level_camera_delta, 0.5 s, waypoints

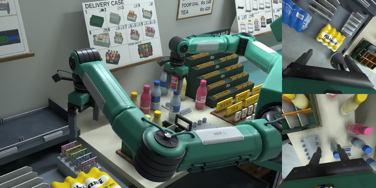R 203 713 1566, 0 100 0, -68 0 74, 54. L -129 592 991, 1 100 0, 46 0 89, 110. Base. Camera 901, 3 43 90, 100 -7 0

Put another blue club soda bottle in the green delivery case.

R524508556500500500500 L500500500 B500500500
